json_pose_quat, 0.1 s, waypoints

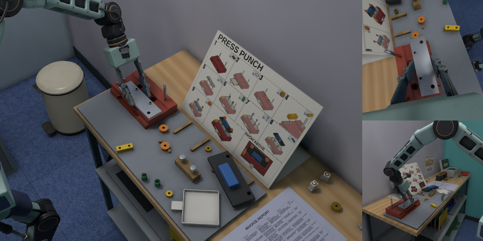R 567 109 80, 7 -49 -87, -99 -15 1, 51. Base. Camera 210 -821 1117, 31 56 -76, 87 -49 0
{"arm": {"position": [0.567, 0.109, 0.080], "rotation": [0.169, 0.733, -0.630, 0.192], "gripper": 0.051}, "base": [0.000, 0.000, 0.000]}

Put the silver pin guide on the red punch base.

{"arm": {"position": [0.566, 0.109, 0.079], "rotation": [0.167, 0.733, -0.630, 0.194], "gripper": 0.041}}
